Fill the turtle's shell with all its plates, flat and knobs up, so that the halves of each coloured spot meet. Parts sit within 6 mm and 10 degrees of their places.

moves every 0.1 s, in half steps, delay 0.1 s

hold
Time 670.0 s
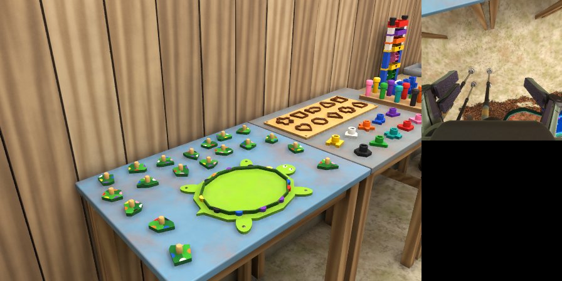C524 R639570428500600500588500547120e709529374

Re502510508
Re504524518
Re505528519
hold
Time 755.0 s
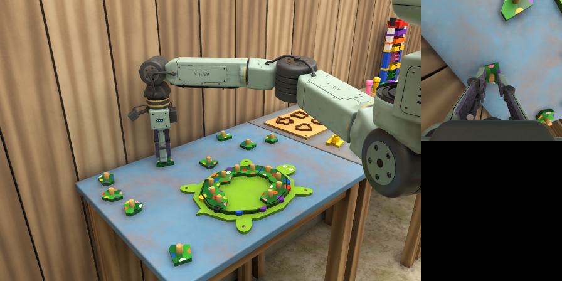C524 R461614486500600500515500401023e548554462

hold
hold
hold
hold
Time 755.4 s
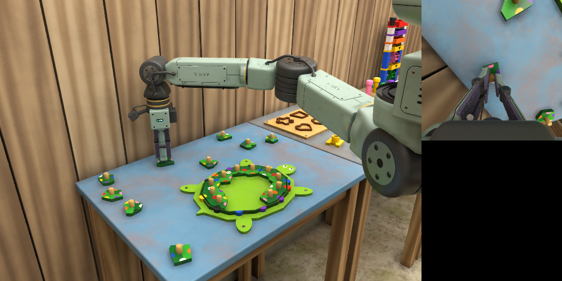C524 R461614486500600500515500401011e548554462

R500492500500500500496
R500478500500500500504
R507462494
R518450481500498500500
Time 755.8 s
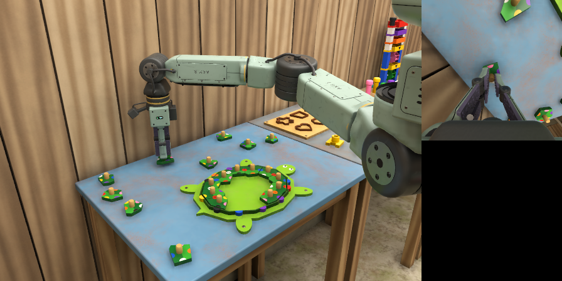C524 R461611486500600500515500401011e548554462

R538450462500496500500
R558462443500494500500
R577476426498494499500
R592484410498492499500
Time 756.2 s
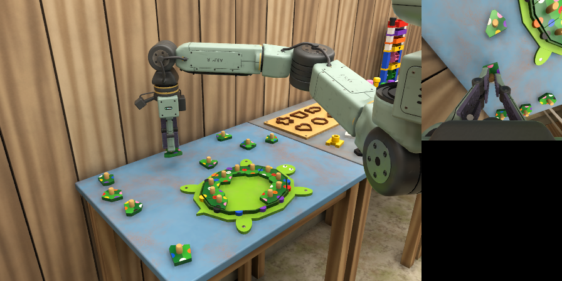C524 R471602477499600501518501402011e558548463

R596492403498492499500
R601496400498492499500e595496502
R601500400498492499500
R600504402498492499500
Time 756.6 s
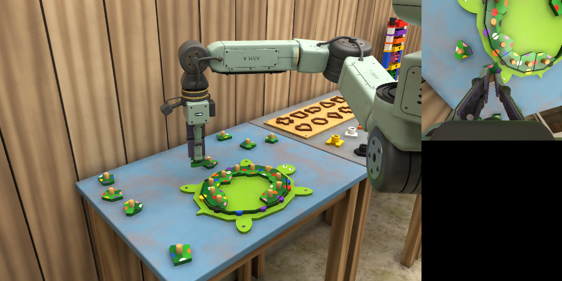C524 R490600457499600501523502403011e578545464

R599506400498492499500
R600506402497492497500
R591510408497492497500
R575510427498492499500
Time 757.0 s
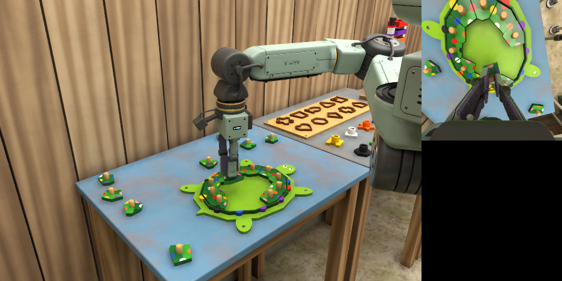C524 R511602437500600501528501404011e596544462

R554516444
R536524463
R518528481498498499500
R507524494
